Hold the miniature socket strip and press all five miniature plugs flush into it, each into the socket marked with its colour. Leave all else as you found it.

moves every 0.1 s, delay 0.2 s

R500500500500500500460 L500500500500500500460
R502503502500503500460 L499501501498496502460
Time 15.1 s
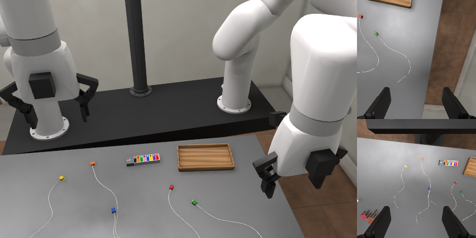C539 R441595370500600500598500521089e367531447 L551613342500600500598500521089e576542446

R504508504500508500460 L497502504495490506460
R507512507500512500462 L496503506494485509460
R507514508500513500500 L496503506493484511475
R507514508500514500500 L495504506493484512500
R508514508500513500500 L497504506494483512500
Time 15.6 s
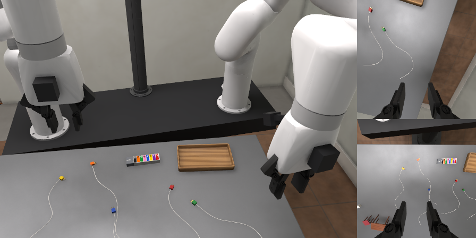C539 R442598372500600500600500509038e368531448 L550614344492599493593510535038e576540451

R508513507500513500500 L495504506495484512500
R507514508500514500500 L496504506495484513500
R508513508499514500500 L496503506495485513500
R507514508500513500500 L496503506496485514500
R507514508500513499500 L495503506497485514500
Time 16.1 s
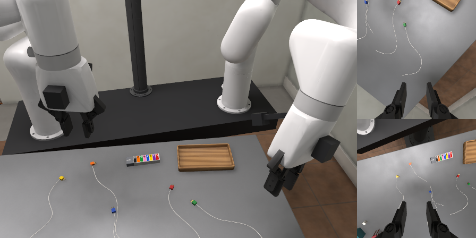C539 R446605376500600500599500485038e370530449 L548616347476595479576532557038e575535461

R507514508500513500500 L496504506497485515500
R507513507500514500500 L496504506497486515500
R508514508500513500500 L496503506498486515500
R507514507500513499500 L496503506499487516500
R507514508500513500500 L494503506499487516500
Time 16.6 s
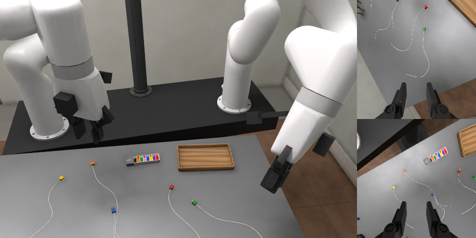C539 R450612379500600500593501463038e372529449 L546617350461586466549551571038e577533469

R508513508500514500500 L497504506499487516500
R507513508499514500500 L494502506500488517500
R507514508500514500500 L496503506501488517500
R508514508500513500500 L497503506501488517500
R507514507500513499500 L494503506501489518500
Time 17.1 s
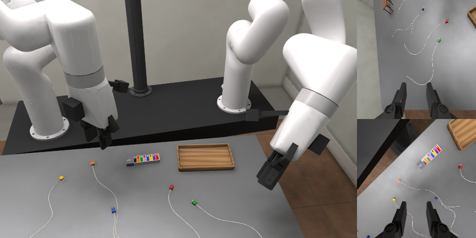C539 R454619383500600500581500442038e375529450 L544619353447572456516560578038e587536474

R508514508499513499500 L496504507501490518500
R507513507500513500500 L496503506501490518500
R507514509500514500500 L495503507502491518500
R508513508500514500500 L496503506502491519500
R507513508500513500500 L496502506502492519500
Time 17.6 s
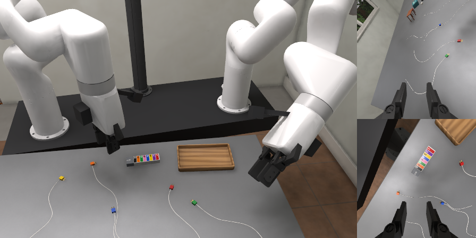C539 R457626387500600500566501425038e379528449 L542620356437556446483558580038e602546478

R507514507500513500500 L496503507503493519500
R507514508500513499500 L496502506503493519500
R508514508500514499500 L496503506504494520500
R508514508500513500500 L496503506504495520500
R507514508499513500500 L496502507504495520500
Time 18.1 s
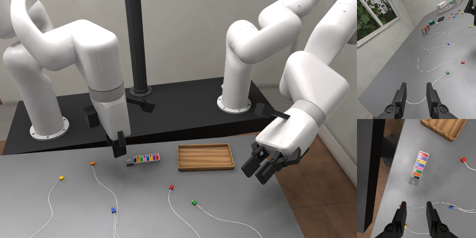C539 R461633391500600500546500411038e383527449 L540621359429536440456543578038e617564481

R507515507500514500500 L496503507504496520500
R507515508500514500500 L496503507504497520500
R507516506500513500500 L497503506504497520500
R505516506500510499500 L496502507504498520500
R503515503500506499500 L496502507504499520500e502539510
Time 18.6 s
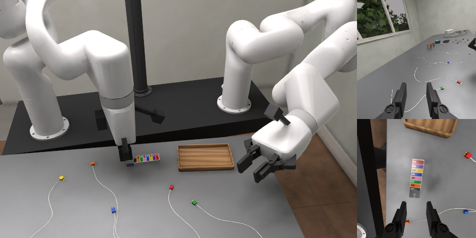C539 R465640395499600500524500403038e389527447 L538623362424515437439519577038e625587485

R500509501500503500500 L498502505503499515500e500527508
hold
R500501500 L499500500500500502500
L500499500
hold
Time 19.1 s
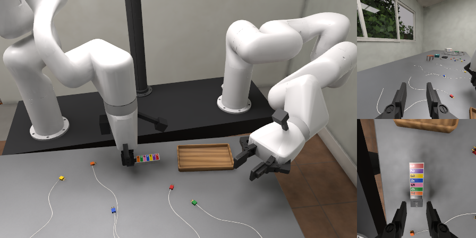C539 R466645396499600501516501401038e393527446 L536624365424500435435500576038e627603489

R500501500
R499505500
R498510500
R498511500
R499509500
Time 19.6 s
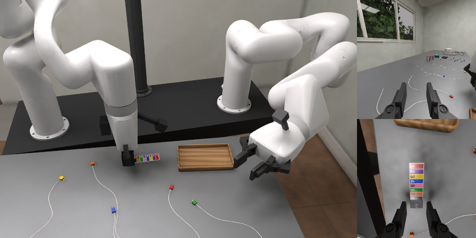C539 R466646396499600500516501401038e393527446 L536623365424500435435500576038e627603489

R500505500
hold
hold
R500500500500500499462
hold
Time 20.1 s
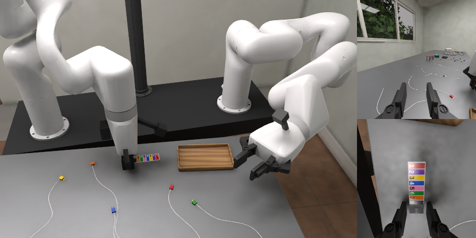C539 R465649396499600500516501401038e396527445 L536623365424500435435500576038e627603489

hold
R500500500
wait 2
R501488500501504499500
R503478498503508497500
R509474494505513494500
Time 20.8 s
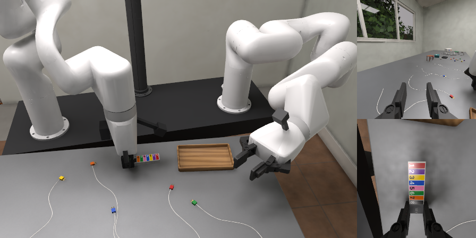C539 R465649396500600500516500401024e395527445 L536623365424500435435500576038e627603489

R511483493508516494500
R514487492509518493500
R515489492509518493500
R514491492509518494500
R515491491510518494500
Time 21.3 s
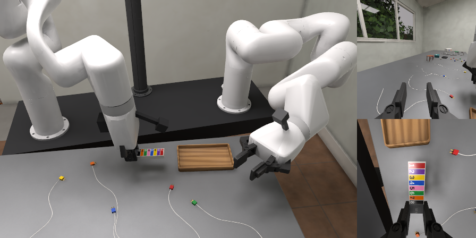C539 R469640393510599509494509401024e392527446 L536623365424500435435500576038e627603489

R514492491511518495500
R515492491511517495500
R515491492512517495500
R514492491512517495500
R514492490512516496500
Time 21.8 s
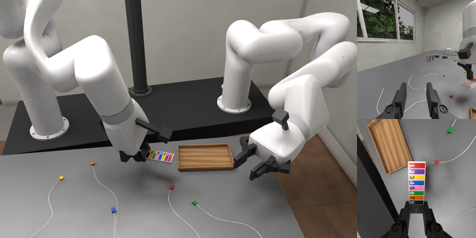C539 R477636389524595520466528410024e397528443 L536623365424500435435500576038e627603489

R515492491513516497500
R515491492514516497500
R514492491514516497500
R514492491514515497500
R515492492515515498500
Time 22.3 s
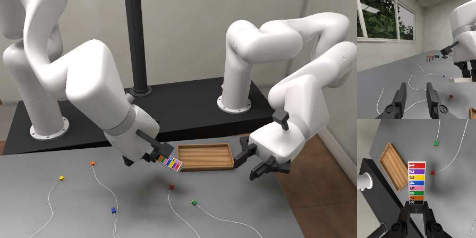C539 R484632385537587532445548432024e403529439 L536623365424500435435500576038e627603489

R514491491516515498500
R514491491516514499500
R514492491516513499500e517507490
R514492491516513499500
R515492492517513499500
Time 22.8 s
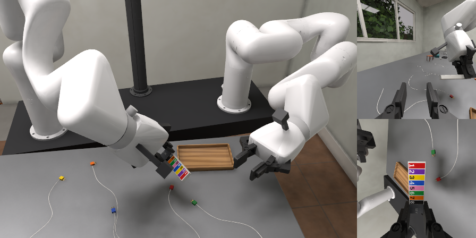C539 R491627380549576542433564463024e409531434 L536623365424500435435500576038e627603489

R515491491517512500500
R514491491518511500500
R514491491518511501500
R514492491519511501500
R515491491519511501500
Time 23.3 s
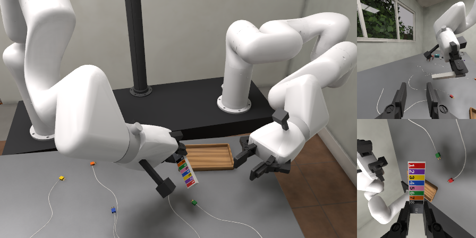C539 R499623376559563550428570497024e417535428 L536623365424500435435500576038e627603489

R514492492519510501500
R514491491519509501500
R514492491519508502500
R515492491520508502500
R514491491520507502500
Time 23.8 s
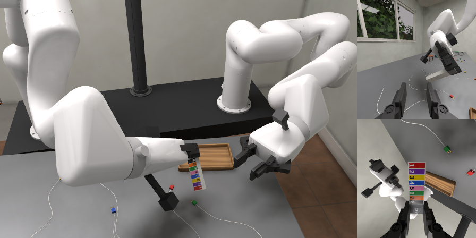C539 R506619371568547557429563532024e422540421 L536623365424500435435500576038e627603489

R514491490520507502500
R514491491520506502500
R514491491520505502500
R514492491520505502500
R514491490521504503500e508516487 L499500501
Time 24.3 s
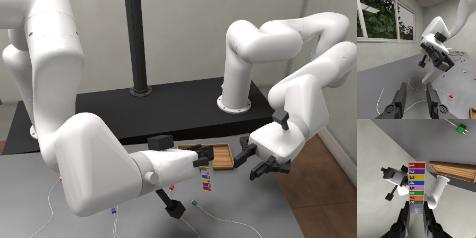C539 R513614367573529562432544559024e426547413 L536623365424500435435500576038e627603489

R514491491521503503500 L494500505
R514492491521503503500 L488500509
R513492491521502503500 L482500503
R513492492519501502500 L480501492
R509495494512501501500 L482500487
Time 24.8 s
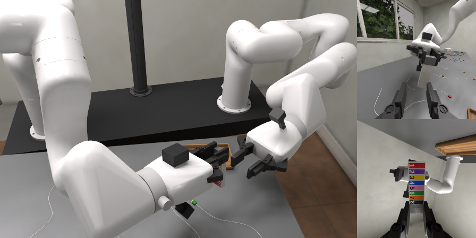C539 R520610362576511564435516574024e429555405 L534623366423500436436500577038e626605489

L486500490
L493500494
hold
hold
hold
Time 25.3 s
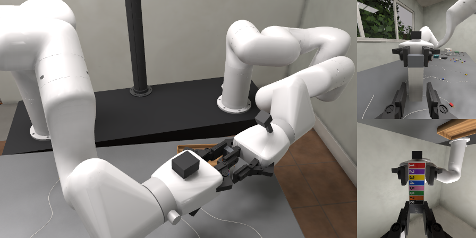C539 R523608360577501564436501577024e430560402 L527624363423500436436500577038e626613480

L500500500500500500462
hold
hold
hold
hold
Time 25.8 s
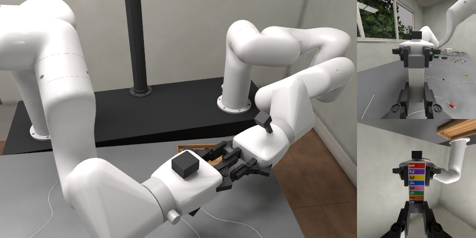C539 R523608360577501564436501577024e429560402 L527624362424500435435500576024e626613480

hold
hold
hold
R500499500500500500510
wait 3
R495502497499500501500
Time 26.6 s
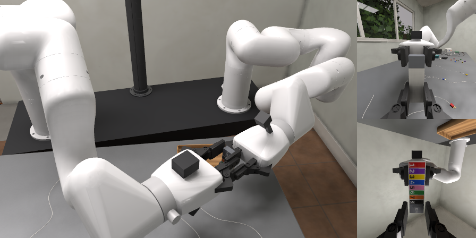C539 R523607360577501564436501577035e429560402 L527624362424500436436500576024e626613480

R487503491498500502500
R481506489493500504500
R481510493488499507500
R486512501484498509500
R489514504483498510500
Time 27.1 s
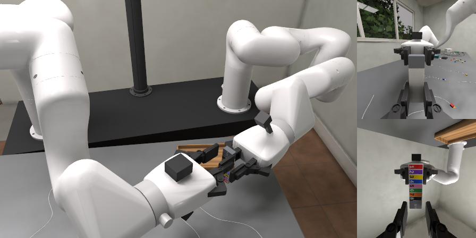C539 R519609357577505564436502577035e428559401 L527624362424500436436500576024e626613480

R489514504482498511500
R489514505482498511500
R491513506483497511487
R490515506483497512500e503486522
R490514505483497512500e503487523
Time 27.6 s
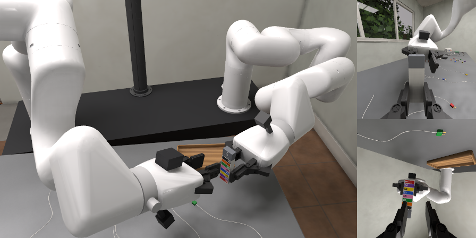C539 R513615358571536560432513572035e428551409 L527624362424500436436500576024e626613480

R490513506483496512500
R490514506483495512500
R489515507483495512500
R490514508484495512500
R489515507484495512500
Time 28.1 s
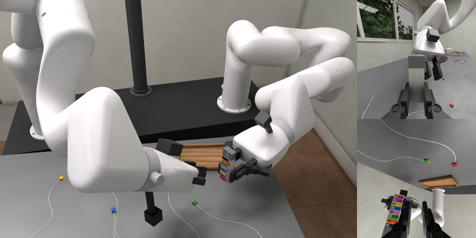C539 R508623361558564550425518564022e428545420 L527624362424500436436500576024e626613480

R489514508484494513500
R489515509484494513500
R489515509485494513500
R488515508485494513500
R489515509486493514500
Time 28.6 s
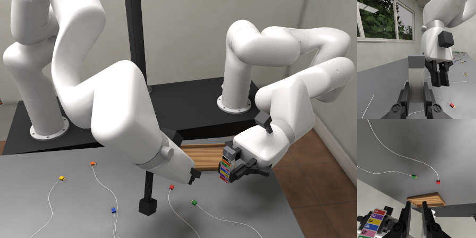C539 R502630365538586534416517551022e427540430 L527624362424500436436500576024e626613480

R489517510486493514500
R488520509486494514500
R488523509486494515500
R491524507489494513500
R496524504493496509500
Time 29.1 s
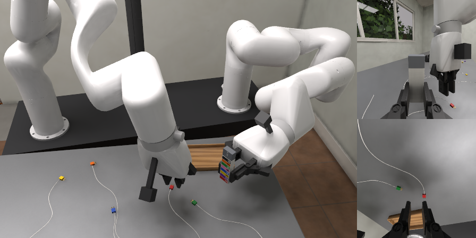C539 R496638369515598515408508538022e426537437 L527624362424500436436500576024e626613480

R498519501496498504500
R500511501
hold
hold
hold
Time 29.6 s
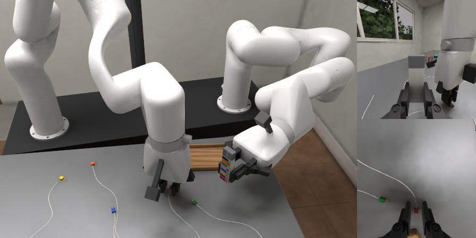C539 R494648371502600504405500532022e430539440 L527624363424500436436500576024e626613480

R500503500e504502503
R500506501
R500506501500501501500
hold
R501501500
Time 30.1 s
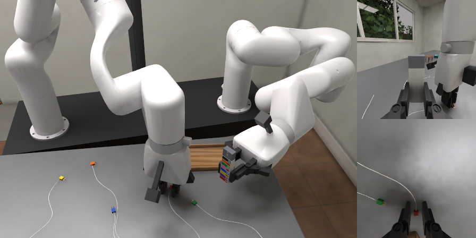C539 R494649371502600504405500532022e432540441 L527624362424500436436500576024e626613480

hold
R500501500500500500479
hold
hold
hold
R499499500 L499500501
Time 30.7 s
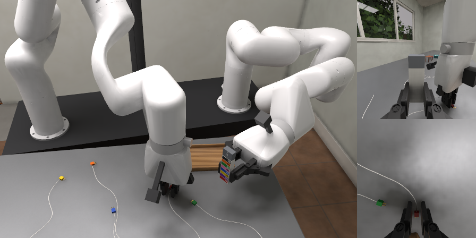C539 R494650371501600503406500533009e432540441 L527624362424500436436500576024e626613480

R498488501500504500500 L494500506501502499500
R496477501500508500500 L487500512501505499500
R490470502500513499500 L478499517501507499500
R481475503500518500500 L473500521501509499500
R475479505500520500500 L468500525501510499500
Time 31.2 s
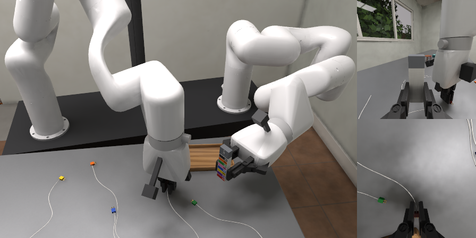C539 R493645371502600503407500538008e429538442 L524624365422501438438500578024e626611480

R475481506500520501500 L467500526500511499500
R474484509500520501500 L463500527500511499500
R475483511500521501500 L463500525500510500500
R475485514500520501500 L462500523500509500500
R475486517500520500500 L462500520500508501500
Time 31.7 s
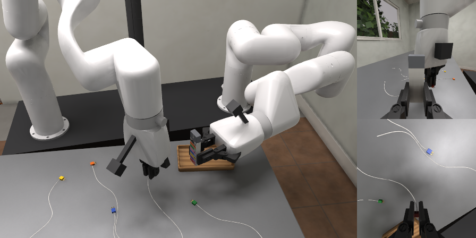C539 R481634375503600502427501568008e408529443 L507624378412503453453500588024e626607474

R475486520500520500500 L460500520500508501500
R476486520501521500500 L461500520500507501500
R479486522501520501500 L467500517500506501500
R483489522501519501500 L472500514500505501500
R496493519500513500500 L478500511499504501500
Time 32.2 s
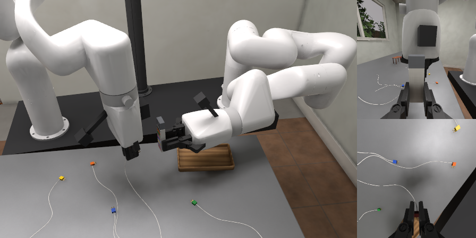C539 R470627383504600501452501588008e386528439 L490624387406502465465500594024e623613464

R509500513500507500500 L485500508
R512502507 L492500504500501501500
hold
L499500500
hold
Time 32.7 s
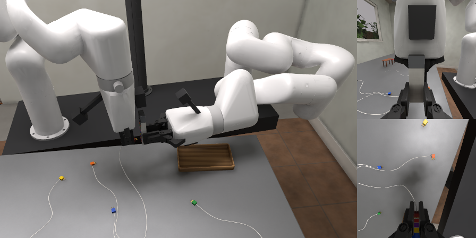C539 R468625391503600501471500596008e379529440 L480624393405500470470500595024e619619456

R500500500
R500500500501500500500
R500502500
R501502500501500500500
R501502501501500500500
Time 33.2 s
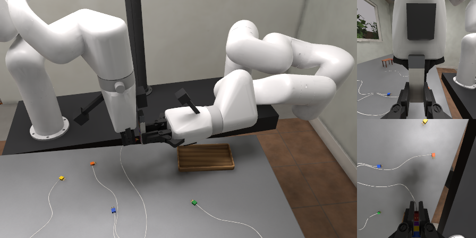C539 R469625390504600501470500596008e379529440 L479624393405500470470500595024e619619456

hold
R501500500
hold
R502500500
hold
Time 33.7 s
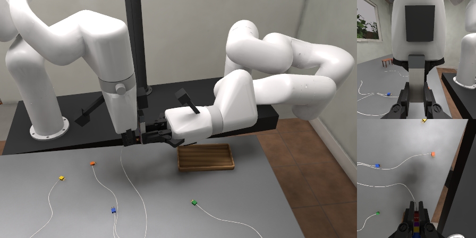C539 R469626391504600502470499596008e380529440 L479624393405500470470500595024e619619456

R503500501e500500497
R504500501
R505500501
R505500501500500498500
R506500502501499497500
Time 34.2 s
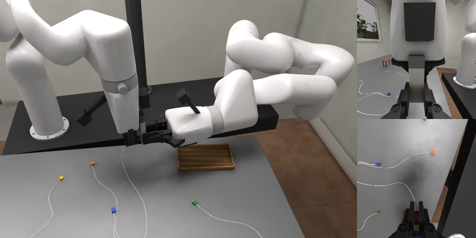C539 R470626391504600502471499596008e381529439 L480624392405500470470500595024e619619456

R506500502501499496500
R505500502501499496500
R505499502
R505499502500500499500
R506498502499500501500
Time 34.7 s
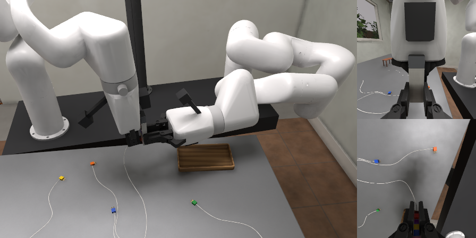C539 R471626391508600504470499595008e380529439 L480624392405501470470500595024e619618457

R506498502499500503500
R505498502499499502500
hold
R501499501
R500500501500500499500
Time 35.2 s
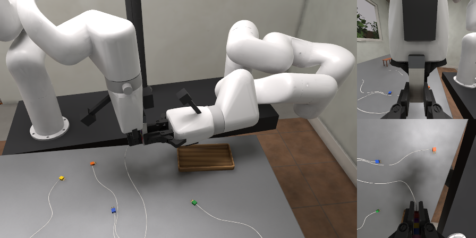C539 R472626391504600502470499595008e383528439 L480624392405500470470500595024e619618457

R498500501
R498500501500500500500
R498500501
hold
hold
